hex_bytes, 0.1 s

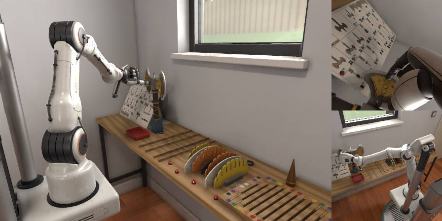R -135 254 1442, 86 28 43, -45 1 89, 26, tips 22 41 177, 21 111 178, 9 64 89, -15 61 79, -31 59 72. Base. Camera 555, -1 29 96, 100 4 0

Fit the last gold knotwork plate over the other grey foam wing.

7F48017FC800800800EC7800800800800800800800800800800800800800800800800800800
